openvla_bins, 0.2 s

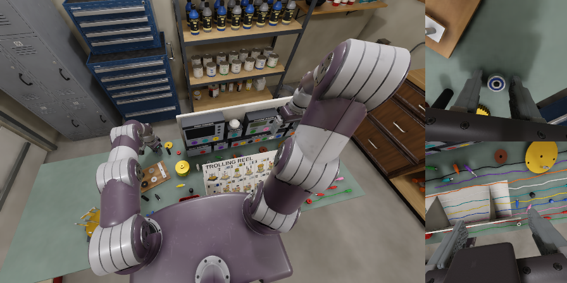R 305 -53 678, 0 54 84, 98 -18 12, 94. L -347 63 1008, 0 54 84, -83 -47 30, 42. Base. Camera 895, 0 -54 -84

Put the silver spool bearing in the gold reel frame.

128 128 128 128 128 128 255 128 128 128 128 128 128 21 128 128 128
